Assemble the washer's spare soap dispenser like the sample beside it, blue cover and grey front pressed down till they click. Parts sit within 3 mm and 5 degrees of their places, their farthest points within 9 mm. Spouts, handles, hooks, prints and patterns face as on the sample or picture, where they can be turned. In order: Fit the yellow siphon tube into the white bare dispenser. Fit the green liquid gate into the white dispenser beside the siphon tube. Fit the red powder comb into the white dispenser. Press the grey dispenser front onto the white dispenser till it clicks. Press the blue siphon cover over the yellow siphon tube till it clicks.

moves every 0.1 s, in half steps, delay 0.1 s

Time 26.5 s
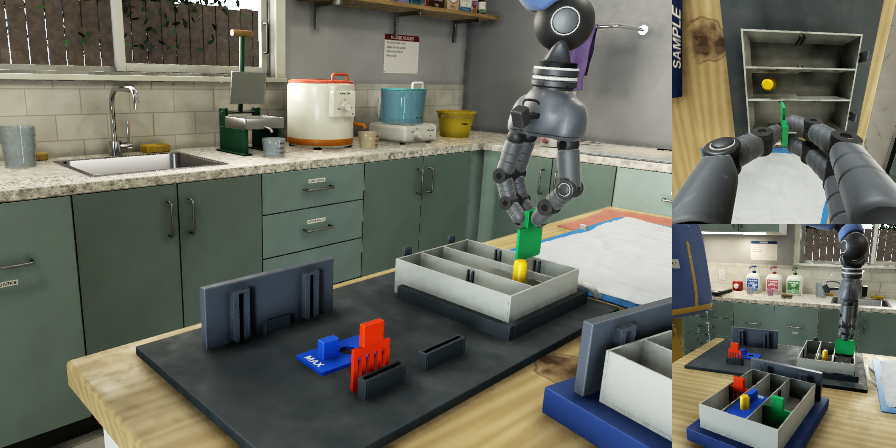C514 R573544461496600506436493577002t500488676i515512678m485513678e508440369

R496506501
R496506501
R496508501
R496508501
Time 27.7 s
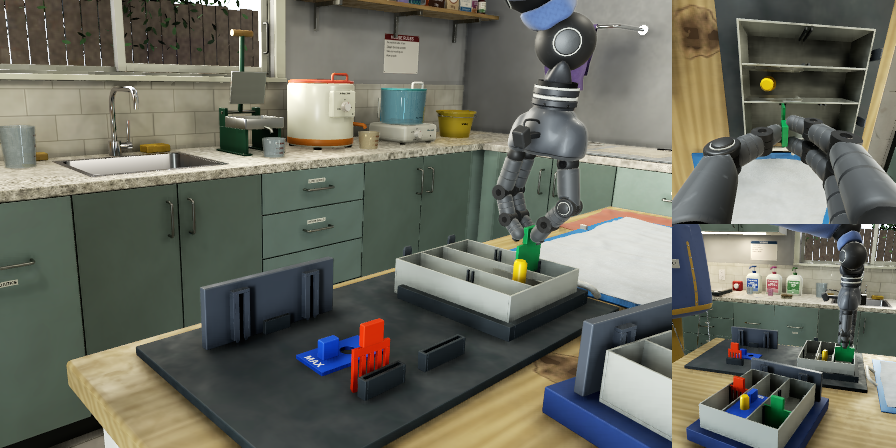C514 R573551461496600508435491576002t500488676i515512678m485513678e509443368

R497510501
R496510501
R496510501
R496508499
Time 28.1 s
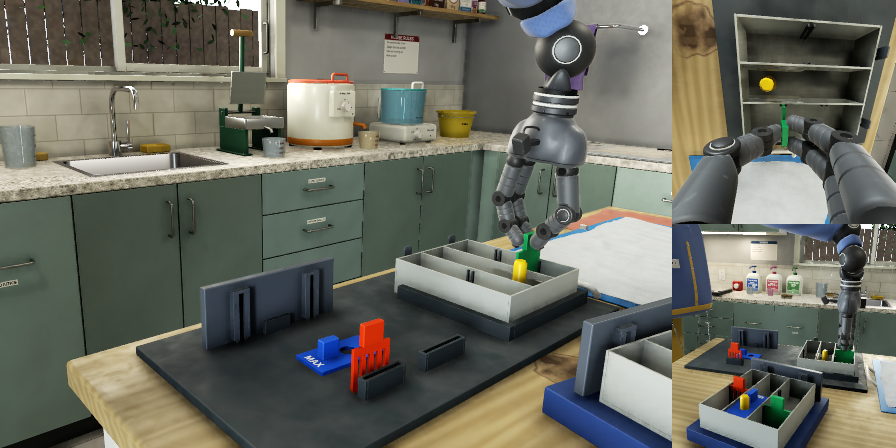C514 R573553461496600508435491576002t500488676i515512678m485513678e509445368

R497508501
R497508501
R497508501
R496508499
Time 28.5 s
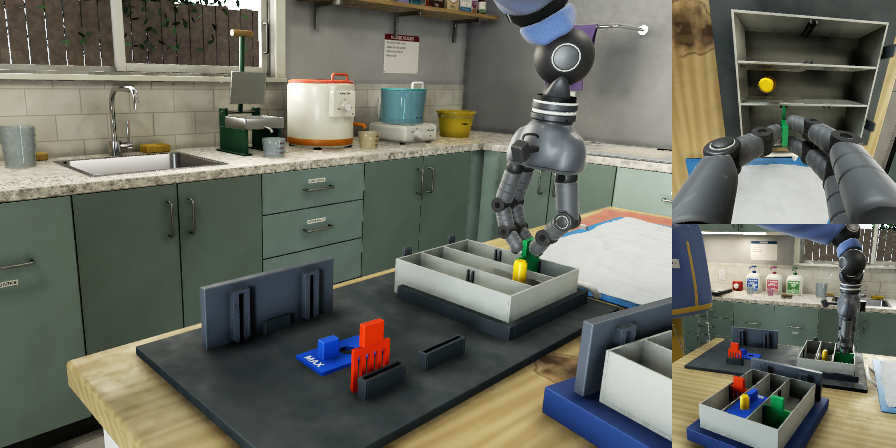C514 R573556461496600508435491576002t500488676i515512678m485513678e510446368

R496506499
R496508501
R497506501t500510496i500492497m500492497
Rt500501500i500499500m500499500
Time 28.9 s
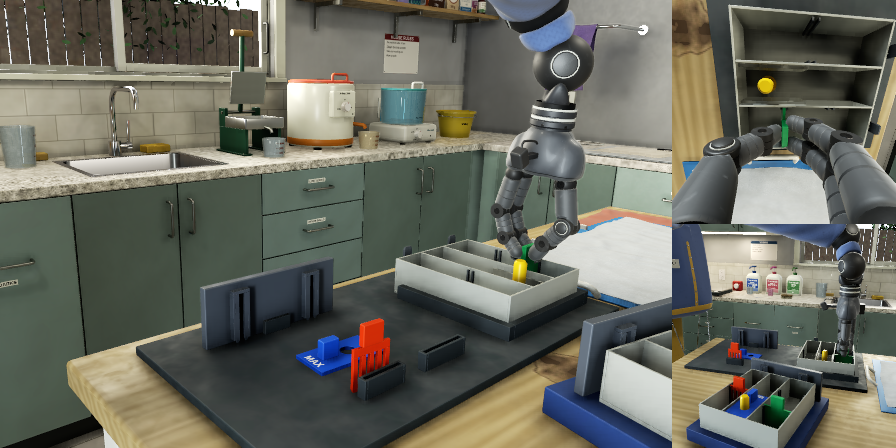C514 R573558460496600508435491576002t500488676i515512678m485513678e510447368

R497500501t500499500i500501500m500501500
Rt500497500i500503500m500503500
Rt500497499i500504499m500504499
R496498499t500493500i500507500m500507500
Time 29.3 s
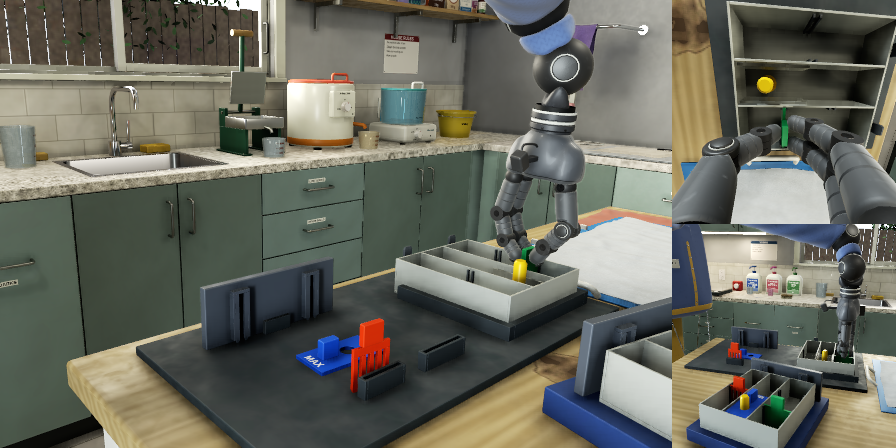C514 R573559461496600508435491576006t500485677i515514678m485515678e510448368

Rt500494500m500505500
Ri500504500m500503500
Ri500501500
R496494501
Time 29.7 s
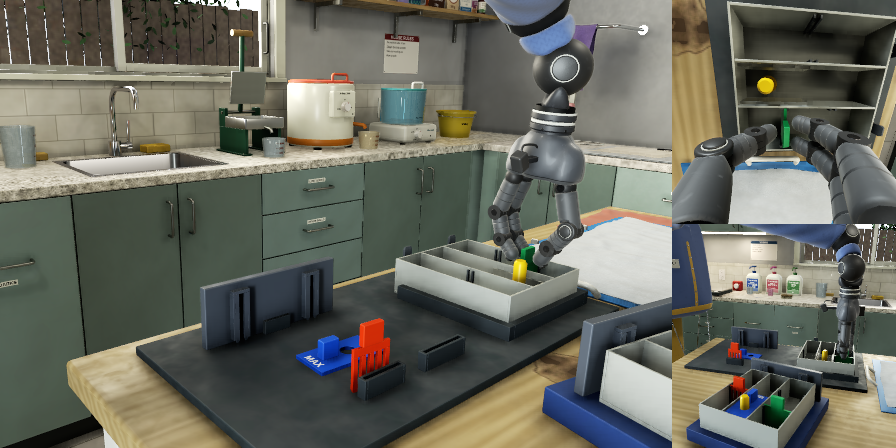C514 R573559460496600508435491576019t500479677i515520678m485520678e510448368

R494476498
R490458493
R476444478
R458444460t500498500i500502500m500502500
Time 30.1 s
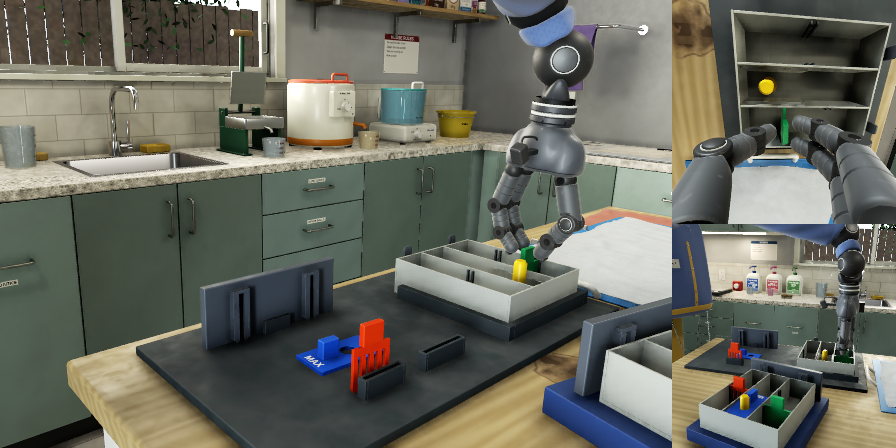C514 R573555460496600508435492576019t500479677i515520678m485520678e510445366

R443456440e509460417
R432474428497502501500e509468404
R426488422497502501500e510480401
R424496422e510492401
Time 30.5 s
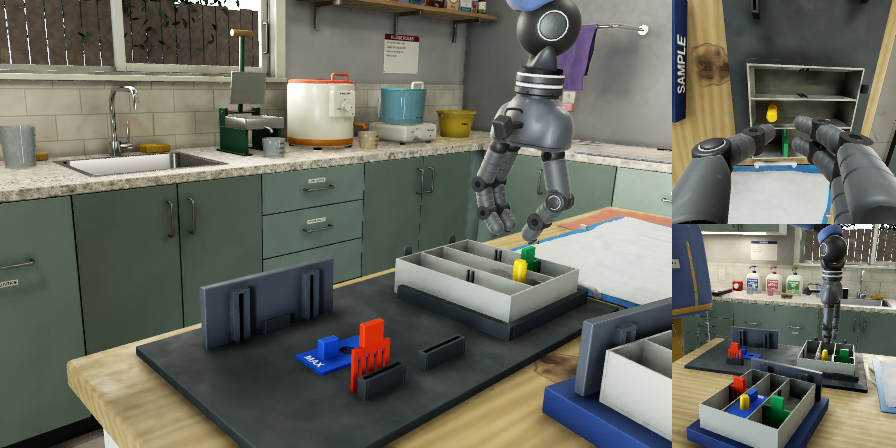C514 R562546448497600508436492576022t500477677i515522678m485522678e512436348

R424498422e506494401
R422498421e502494406
R422498421e499496410
R422496421e496498411
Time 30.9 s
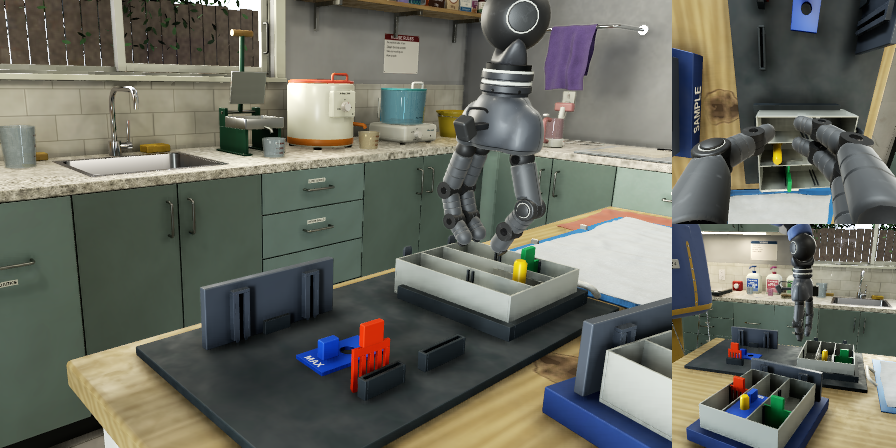C514 R547546432497600508436492577023t500477677i515522678m485522678e513433325

R425498420497502503500e493500414
R426498420e493502416
R427498425e490504417
R430498430e488502423
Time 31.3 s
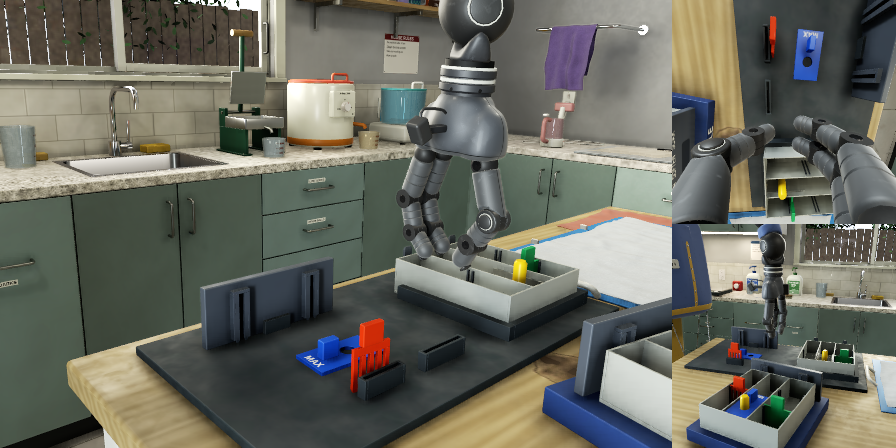C514 R532546415497600507437493577023t500477677i515522678m485522678e512431306

R436500436e488504431
R441500442e488506440
R449504448e488508444
R457506457
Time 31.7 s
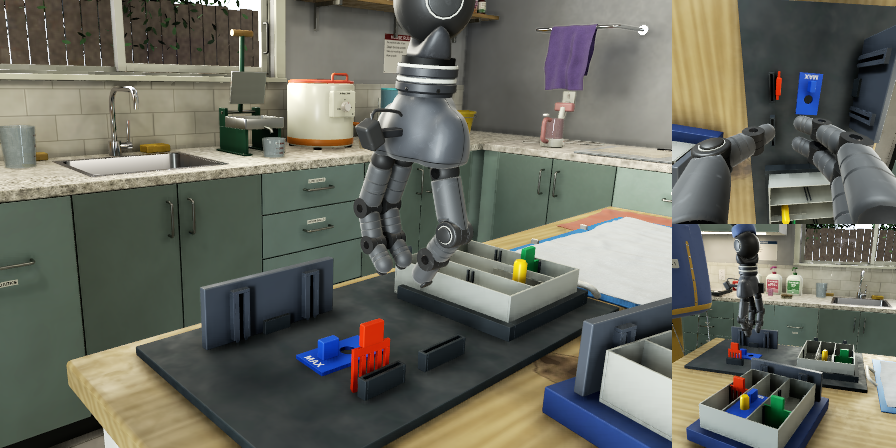C514 R519546400497600507437493577023t500477677i515522678m485522678e509431291

R465508466
R470512474
R480516483
R488516492
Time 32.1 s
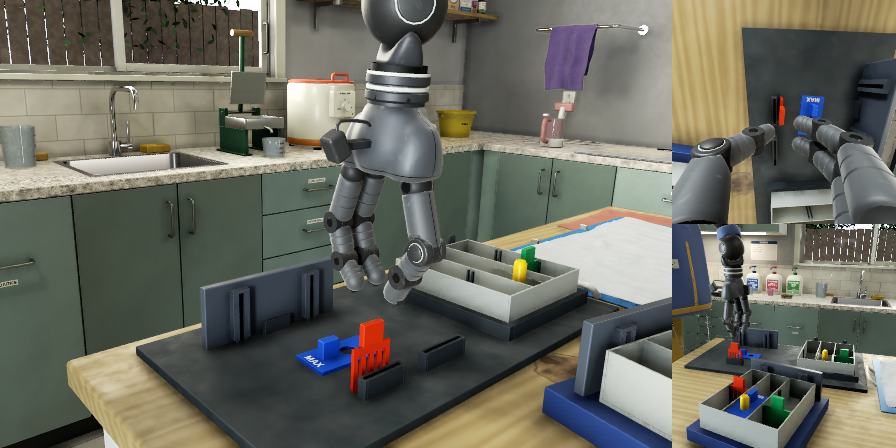C514 R512548392496600507437492577023t500477677i515522678m485522678e507433283

R494508498500502500500
hold
hold
R498498499
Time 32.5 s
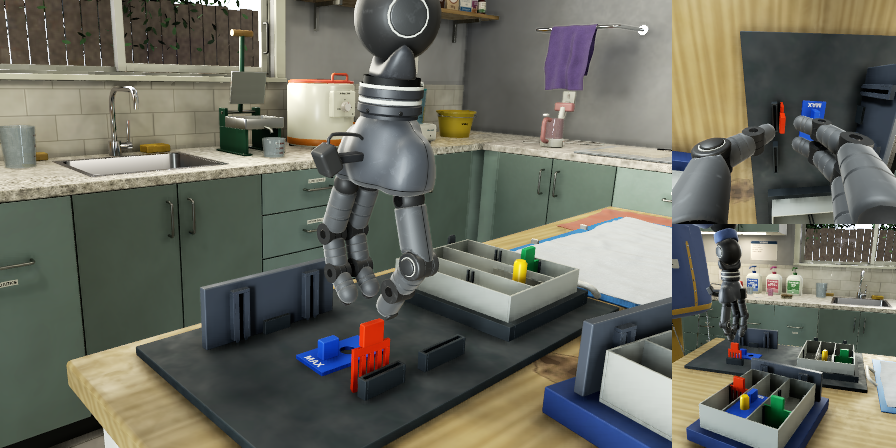C514 R510551391496600507438492578023t500477677i515522678m485522678e507435282

hold
R497498501
hold
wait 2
R497510501
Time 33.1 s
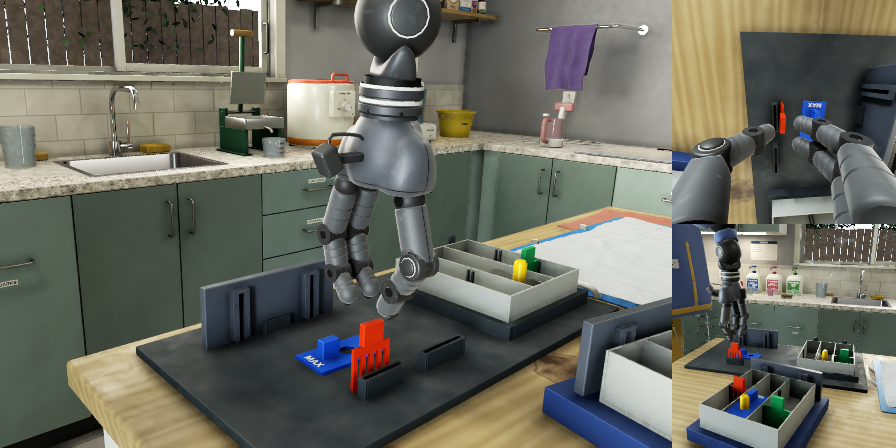C514 R511551391496600507438492578023t500477677i515522678m485522678e507435282

R497524501
R497534501e508518509
R497532501t500505500i500495500m500496500
R497524503m500495500
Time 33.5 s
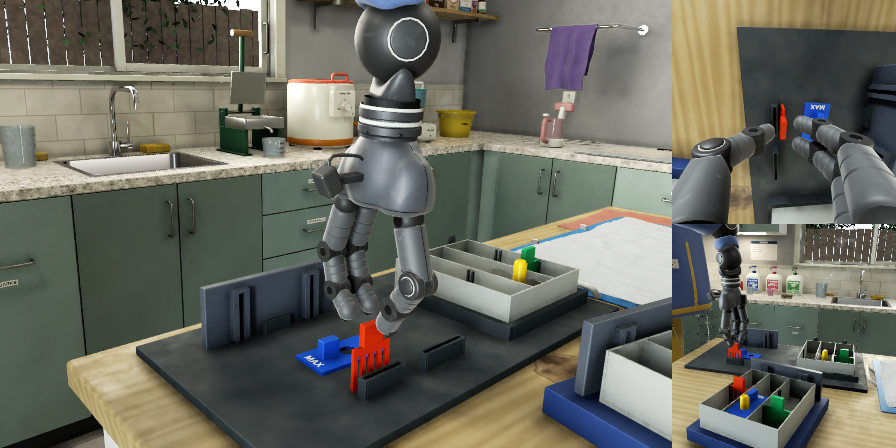C514 R511556391496600506438492578023t500477677i515522678m485522678e508437283

R495516503t500505500i500494500
R497508501t500505500i500494500m500495500
R497502501t500505500i500494500m500495500
Rt500505500i500494500m500495500
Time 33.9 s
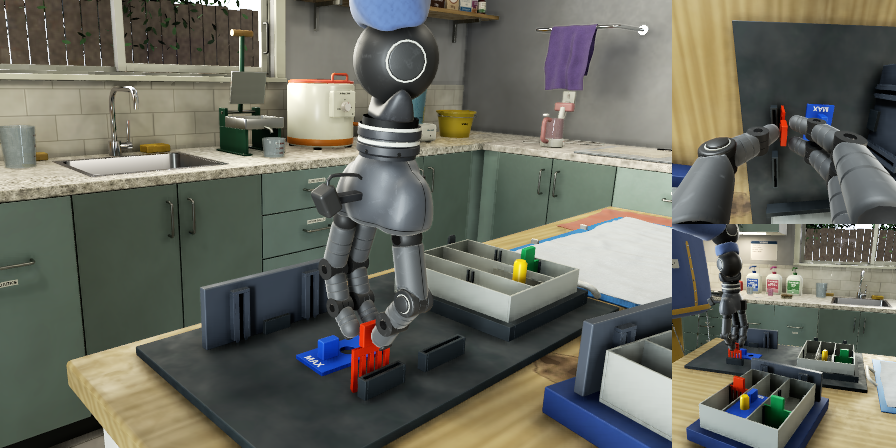C514 R511560391496600507438492578010t500483677i515515678m485516678e509439284

Rt500505500i500494500m500495500
Rt500501500i500498500m500499500
Rt500508496i500494497m500495498
Rt500516492i500488494m500489495
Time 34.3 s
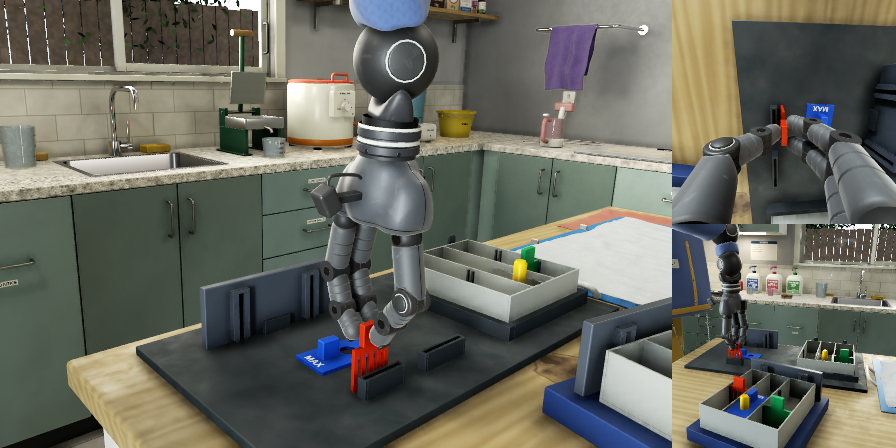C514 R510560391496600507438492578005t500485678i515512679m485514679e509439284

Rt500521489i500484492m500485493
Rm500485493
hold
R497494501t500519491
R502476507m500485494
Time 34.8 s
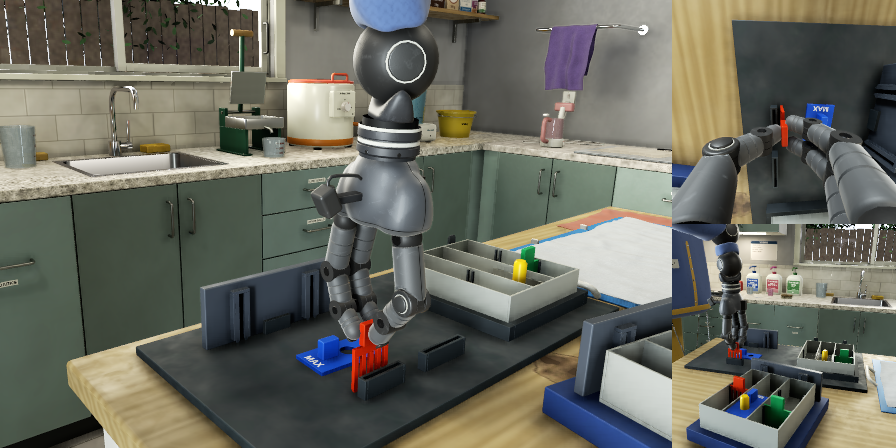C514 R511560391496600507438492578002t500487676i515511678m485513678e509439284

R507458517
R521448540
R533450561e506474554
R548460582e512476577
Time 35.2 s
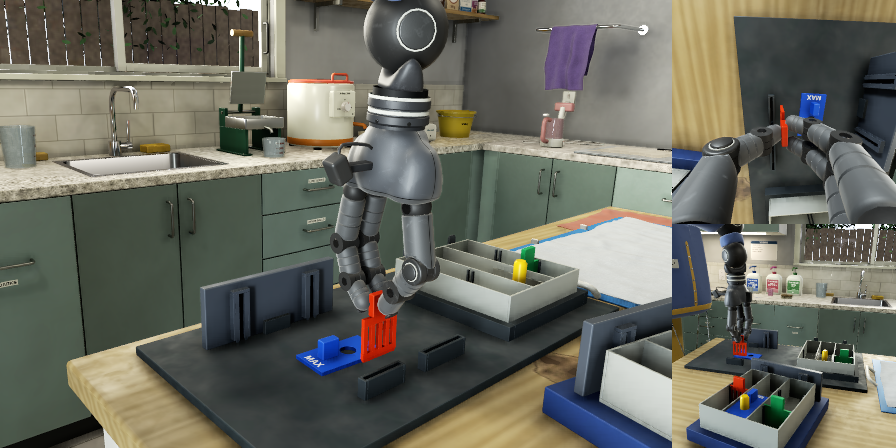C514 R514552397496600507437492578002t500487676i515511678m485513678e509436286

R555470593500502500500e514486588
R556476595e514494590
R557476593e512496590
R555476593e509496591
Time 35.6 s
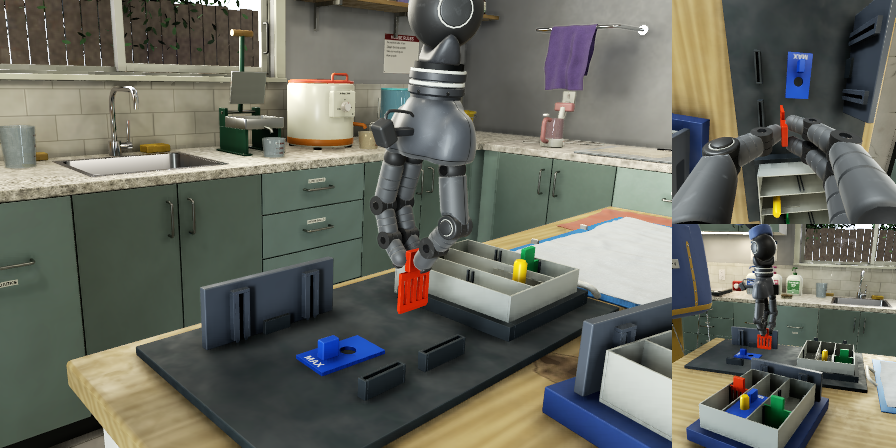C514 R526546416495600506438492578002t500487676i515511678m485513678e511432305

R552478590e505498590
R548482582e503502585
R544486574e501504576
R538488566503502499500e501506570
